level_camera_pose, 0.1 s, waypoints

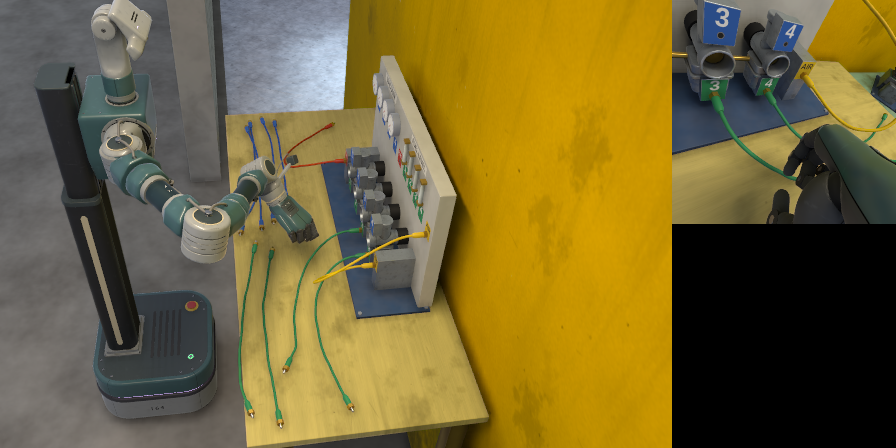R -32 1226 1268, 13 98 16, 76 1 -65, 7, tips 17 31 106, 18 63 108, 6 43 74, -10 40 66, -22 39 60. Base. Camera 1295, 3 68 73, 100 -5 0
R492806567513598516576501435007t500500500i500500500m500500500r500500500l500500500 B500500500

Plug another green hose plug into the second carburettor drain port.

R479808562507597521594501465008i500499500r500501500l500501499
